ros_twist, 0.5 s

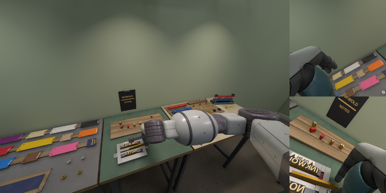R 578 -180 61, 2 -3 -100, 97 -22 2, 5, tips 22 40 153, 24 77 155, 9 54 93. L 560 378 478, 0 0 -100, -100 0 0, 119, tips 22 14 152, 30 -130 154, 6 -130 154. Camera 210 -33 597, 82 -31 -48, -35 -94 0

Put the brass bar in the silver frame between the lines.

right_twist: {linear: {x: -0.033, y: -0.030, z: -0.028}, angular: {x: 0.04, y: 0.02, z: 0.00}}
right_gripper: {position: 0.005}
right_thumb: {thumb_x: 0.000, thumb_y: 0.000, thumb_z: 0.000}
right_index: {index_x: 0.000, index_y: 0.000, index_z: 0.000}
right_middle: {middle_x: 0.000, middle_y: 0.000, middle_z: 0.000}
left_twist: {linear: {x: 0.000, y: 0.000, z: 0.000}, angular: {x: 0.00, y: 0.00, z: 0.00}}
left_gripper: {position: 0.119}
left_thumb: {thumb_x: 0.000, thumb_y: 0.000, thumb_z: 0.000}
left_index: {index_x: 0.000, index_y: 0.000, index_z: 0.000}
left_middle: {middle_x: 0.000, middle_y: 0.000, middle_z: 0.000}
